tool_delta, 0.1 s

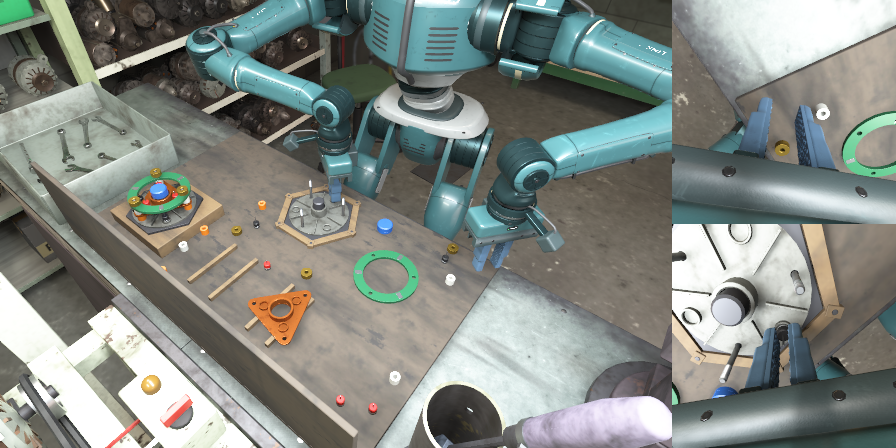R -4 608 692, 0 100 0, -23 0 97, 11. L 264 576 475, 0 100 -1, -97 -1 -23, 24. Base. Camera 650, 0 71 70, 100 0 0

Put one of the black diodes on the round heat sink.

R500500501500500500489 L498501498500500501500 B500500500
